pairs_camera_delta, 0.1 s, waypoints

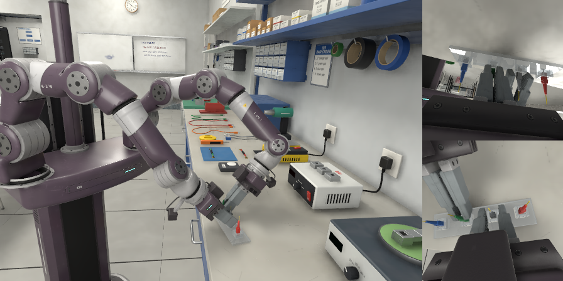R 49 213 720, 64 62 44, 34 29 -90, 22. L 49 189 768, -63 78 1, 33 29 -90, 8. Camera 440, 4 -96 -29

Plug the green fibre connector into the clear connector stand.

R: position x=+0 y=+2 z=+2 rotation rx=-0.2 ry=-0.2 rz=+0.1 grip=-6 | L: position x=+0 y=+6 z=+1 rotation rx=-0.4 ry=+0.3 rz=-0.1 grip=-8
